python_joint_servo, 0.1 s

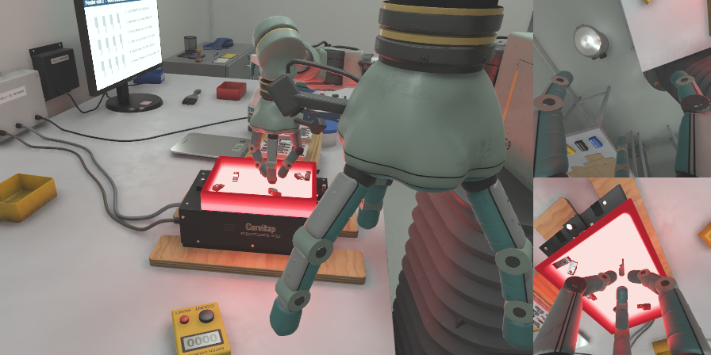R joints 82 25 -69 100 -148 139 174, 492 -100 167, 0 1 -100, 90 44 1, 18, tips 0 -17 146, 15 9 147, -14 8 146. L joints 136 65 -110 105 -117 135 -100, 399 390 326, 0 0 -100, 0 -100 0, 142, tips 0 82 147, 71 -41 147, -71 -41 147. Torso joints 310. Base. Camera 477 626 517, 4 -89 -45, -100 -5 2
right.servo_j([1.430, 0.438, -1.197, 1.751, -2.580, 2.424, 3.035])
right.gripper.move(0.018)
right.move_thumb(0.000, -0.017, 0.146)
right.move_index(0.015, 0.009, 0.147)
right.move_middle(-0.014, 0.008, 0.146)
left.servo_j([2.366, 1.135, -1.920, 1.827, -2.037, 2.353, -1.754])
left.gripper.move(0.142)
left.move_thumb(0.000, 0.082, 0.147)
left.move_index(0.071, -0.041, 0.147)
left.move_middle(-0.071, -0.041, 0.147)
torso.move(0.310)
base.move(0.000, 0.000, 0.000)

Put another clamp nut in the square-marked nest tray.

right.servo_j([1.423, 0.437, -1.196, 1.751, -2.589, 2.427, 3.036])
right.move_index(0.016, 0.009, 0.147)
right.move_middle(-0.015, 0.008, 0.146)
